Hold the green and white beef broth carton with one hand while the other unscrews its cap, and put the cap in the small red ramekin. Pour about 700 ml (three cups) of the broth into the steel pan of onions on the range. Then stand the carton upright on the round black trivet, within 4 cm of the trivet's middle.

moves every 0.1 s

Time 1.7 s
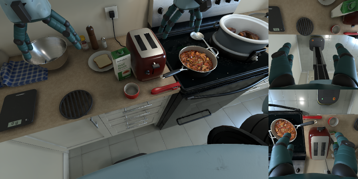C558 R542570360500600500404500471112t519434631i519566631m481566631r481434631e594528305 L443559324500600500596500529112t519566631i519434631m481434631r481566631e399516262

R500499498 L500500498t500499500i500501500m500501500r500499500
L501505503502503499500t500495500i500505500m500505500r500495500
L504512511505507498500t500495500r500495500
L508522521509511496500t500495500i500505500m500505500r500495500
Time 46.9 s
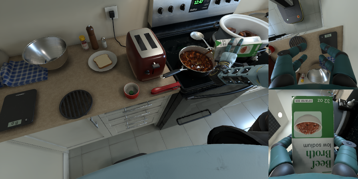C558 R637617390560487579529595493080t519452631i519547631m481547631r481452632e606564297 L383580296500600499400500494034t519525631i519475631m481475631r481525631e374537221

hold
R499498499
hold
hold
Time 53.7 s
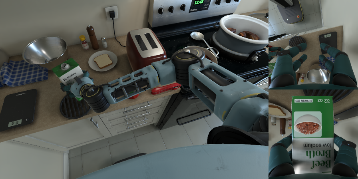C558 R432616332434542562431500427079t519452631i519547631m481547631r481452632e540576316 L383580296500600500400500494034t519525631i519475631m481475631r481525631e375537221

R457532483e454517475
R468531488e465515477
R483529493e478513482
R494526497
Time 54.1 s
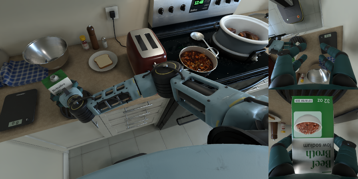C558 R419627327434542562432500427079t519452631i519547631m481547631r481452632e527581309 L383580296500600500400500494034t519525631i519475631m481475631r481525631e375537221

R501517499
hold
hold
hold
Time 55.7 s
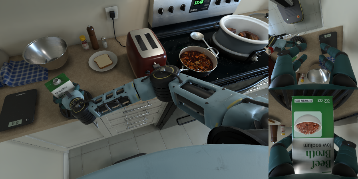C558 R419632328434542562432500427079t519452631i519547631m481547631r481452632e527583307 L383580296500600500400500495034t519525631i519475631m481475631r481525631e375537221

R501502499
R501504499
R502505499
R502505499
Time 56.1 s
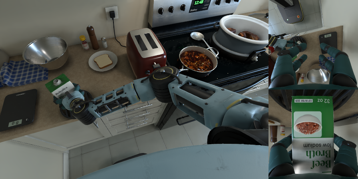C558 R419633328434542562432500427079t519452631i519547631m481547631r481452632e526584307 L383580296500600500400500494034t519525631i519475631m481475631r481525631e375537221

R502505499
R502504499
R502499499
hold
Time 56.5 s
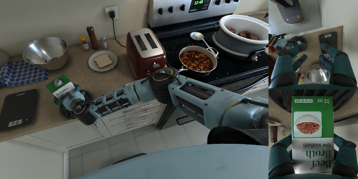C558 R419634328433542562432499427079t519452631i519547631m481546631r481451632e526585307 L383580296500600500400500494034t519525631i519475631m481475631r481525631e375537222

hold
hold
hold
hold
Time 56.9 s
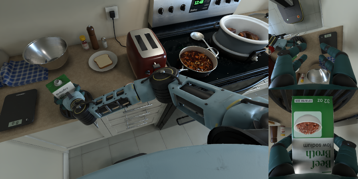C558 R419634328434542562432500427079t519452631i519547631m481546631r481451632e527584307 L383580296500600500400500495034t519525631i519475631m481475631r481525631e375537221

hold
R501499499t500521499i500466495m500466495r500533496
Rt499500500i500501500m500501500r500501500
Rt500498500i500502500m500502500r500498500
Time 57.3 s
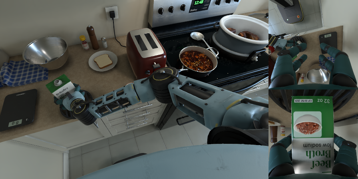C558 R419634328434542562432500427081t519451631i519547631m481547631r481451631e526584307 L383580296500600500400500494034t519525631i519475631m481475631r481525631e375537221

Rt500497500i500503500m500503500r500497500
Rt500491500i500509500m500509500r500491500
Rt500483499i500518499m500519499r500484499
Rt500487500i500515500m500515500r500487500
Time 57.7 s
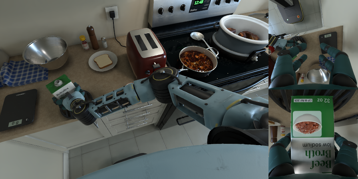C558 R419634328434542562432500427104t519439631i519559631m481559631r481440631e526584307 L383580296500600500400500495034t519525631i519475631m481475631r481525631e375537221

Rt500494501i500508500m500508500r500493500
Rt500500501i500501500m500501500r500499500
hold
Rt500501500m500499500
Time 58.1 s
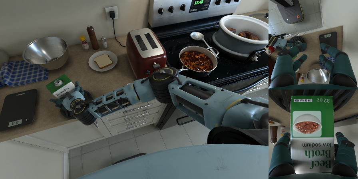C558 R419634328434542562432500427112t519433631i519566631m481567631r481434631e526584307 L383580296500600500400500494034t519525631i519475631m481475631r481525631e375537221

hold
hold
hold
R506495496
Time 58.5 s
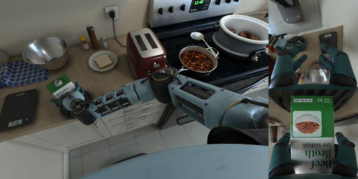C558 R419634328434542562432500427112t519434631i519566631m481566631r481434631e526584307 L383580296500600500400500495034t519525631i519475631m481475631r481525631e375537221

R513488489
R520481482
R525477478
R527475476
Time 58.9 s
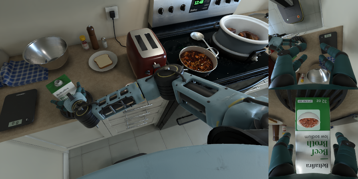C558 R424629323434542562432500427112t519434631i519566631m481566631r481434631e531583310 L383580296500600500400500495034t519525631i519475631m481475631r481525631e375537221

R527475476
R524477478
R521481481501500500500e510494507
R515486486
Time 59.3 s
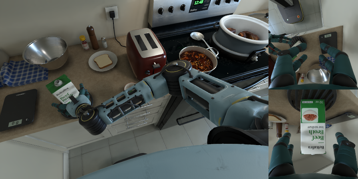C558 R432621316434542562432500427112t519434631i519566631m481566631r481434631e537582313 L383580296500600500400500494034t519525631i519475631m481475631r481525631e375537221

R509491492
hold
hold
hold
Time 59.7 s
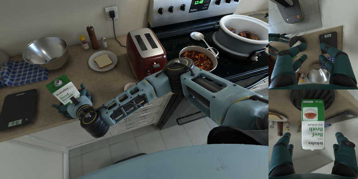C558 R434619314434542562432500427112t519434631i519566631m481566631r481434631e537581313 L383580296500600500400500494034t519525631i519475631m481475631r481525631e375537221

hold
hold
R502500499
hold
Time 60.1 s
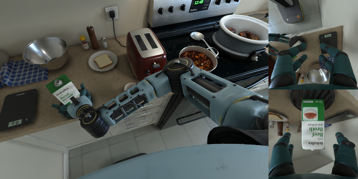C558 R434619314434542562432500427112t519434631i519566631m481566631r481434631e537581313 L383580296500600500400500495034t519525631i519475631m481475631r481525631e375537221

hold
hold
hold
hold
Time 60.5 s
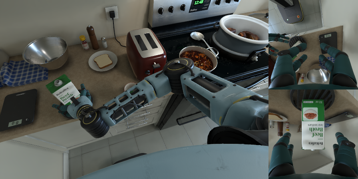C558 R434619314434542562432500427112t519434631i519566631m481566631r481434631e537581313 L383580296500600500400500494034t519525631i519475631m481475631r481525631e375537221

hold
hold
hold
hold
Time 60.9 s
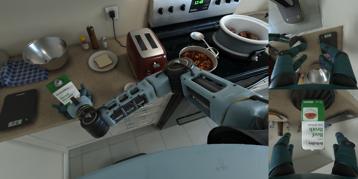C558 R434619314434542562432500427112t519434631i519566631m481566631r481434631e537581313 L383580296500600500400500494034t519525631i519475631m481475631r481525631e375537221

hold
hold
hold
hold
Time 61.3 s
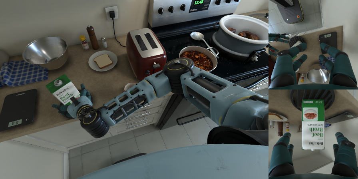C558 R434619314434542562432500427112t519434631i519566631m481566631r481434631e537581313 L383580296500600500400500494034t519525631i519475631m481475631r481525631e375537221

hold
hold
hold
hold
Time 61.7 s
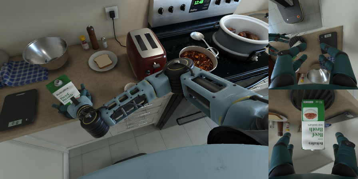C558 R434619314434542562432500427112t519434631i519566631m481566631r481434631e537581313 L383580296500600500400500494034t519525631i519475631m481475631r481525631e375537221

hold
hold
hold
hold
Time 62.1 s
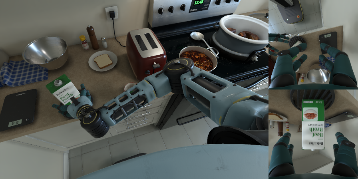C558 R434619314434542562432500427112t519434631i519566631m481566631r481434631e537581313 L383580296500600500400500494034t519525631i519475631m481475631r481525631e375537221

hold
hold
hold
hold
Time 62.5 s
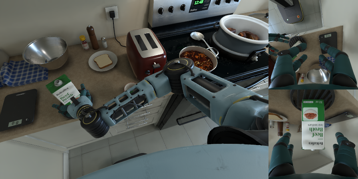C558 R434619314434542562432500427112t519434631i519566631m481566631r481434631e537581313 L383580296500600500400500494034t519525631i519475631m481475631r481525631e375537221

hold
hold
hold
hold
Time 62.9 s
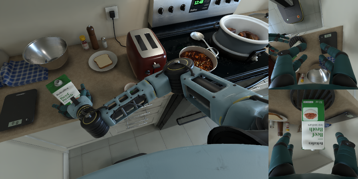C558 R434619314434542562432500427112t519434631i519566631m481566631r481434631e537581313 L383580296500600500400500494034t519525631i519475631m481475631r481525631e375537221

hold
hold
hold
hold
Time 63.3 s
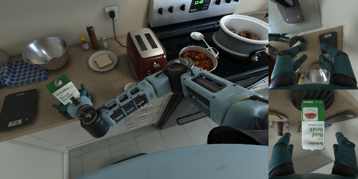C558 R434619314434542562432500427112t519434631i519566631m481566631r481434631e537581313 L383580296500600500400500494034t519525631i519475631m481475631r481525631e375537221

hold
hold
hold
hold
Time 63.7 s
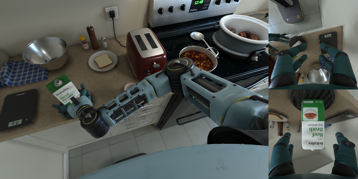C558 R434619314434542562432500427112t519434631i519566631m481566631r481434631e537581313 L383580296500600500400500494034t519525631i519475631m481475631r481525631e375537221

hold
hold
hold
hold
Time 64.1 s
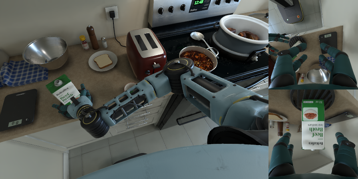C558 R434619314434542562432500427112t519434631i519566631m481566631r481434631e537581313 L383580296500600500400500494034t519525631i519475631m481475631r481525631e375537221

hold
hold
hold
hold
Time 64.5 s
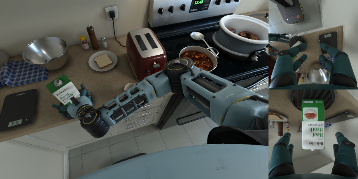C558 R434619314434542562432500427112t519434631i519566631m481566631r481434631e537581313 L383580296500600500400500494034t519525631i519475631m481475631r481525631e375537221

hold
hold
hold
hold
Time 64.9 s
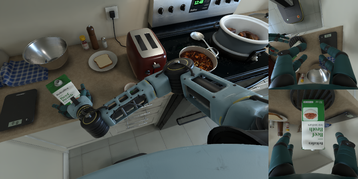C558 R434619314434542562432500427112t519434631i519566631m481566631r481434631e537581313 L383580296500600500400500494034t519525631i519475631m481475631r481525631e375537221

hold
hold
hold
hold
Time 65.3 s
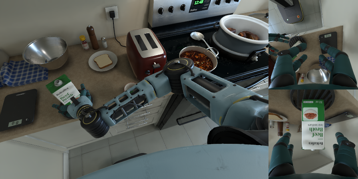C558 R434619314434542562432500427112t519434631i519566631m481566631r481434631e537581313 L383580296500600500400500494034t519525631i519475631m481475631r481525631e375537221

hold
hold
hold
hold
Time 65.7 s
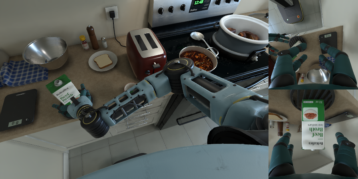C558 R434619314434542562432500427112t519434631i519566631m481566631r481434631e537581313 L383580296500600500400500494034t519525631i519475631m481475631r481525631e375537221

done
